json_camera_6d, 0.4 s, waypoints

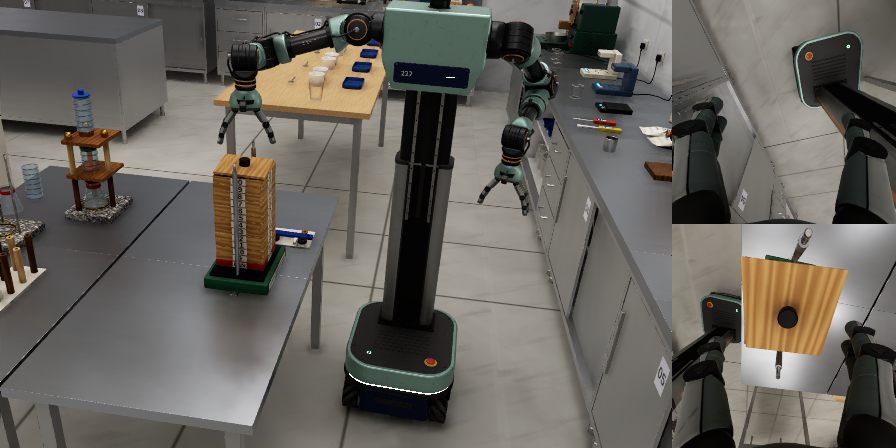R -260 -249 1870, -4 89 46, -100 -1 -8, 126, tips 0 -75 146, 12 74 147, -12 74 147. L 550 -64 2119, -4 89 46, -89 -24 39, 126, tips 0 75 145, 12 -74 147, -12 -74 147. Base. Camera 1085, 4 -89 -45
{"right": {"position": [-0.260, -0.249, 1.870], "rotation": [0.069, 0.458, -0.886, -0.997, -0.007, -0.082], "gripper": 0.126, "thumb": [0.000, -0.075, 0.146], "index": [0.012, 0.074, 0.147], "middle": [-0.012, 0.074, 0.147]}, "left": {"position": [0.550, -0.064, 2.119], "rotation": [-0.461, 0.391, -0.797, -0.886, -0.243, 0.394], "gripper": 0.126, "thumb": [0.000, 0.075, 0.145], "index": [0.012, -0.074, 0.147], "middle": [-0.012, -0.074, 0.147]}, "base": [0.000, 0.000, 0.000]}

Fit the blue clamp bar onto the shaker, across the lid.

{"right": {"position": [-0.257, -0.256, 1.875], "rotation": [0.070, 0.453, -0.889, -0.996, -0.011, -0.084], "gripper": 0.126, "thumb": [0.000, -0.075, 0.145], "index": [0.012, 0.074, 0.146], "middle": [-0.012, 0.074, 0.146]}, "left": {"position": [0.552, -0.068, 2.125], "rotation": [-0.454, 0.389, -0.802, -0.890, -0.240, 0.388], "gripper": 0.126, "thumb": [0.000, 0.075, 0.145], "index": [0.012, -0.074, 0.147], "middle": [-0.012, -0.074, 0.147]}, "base": [-0.091, 0.013, 0.000]}
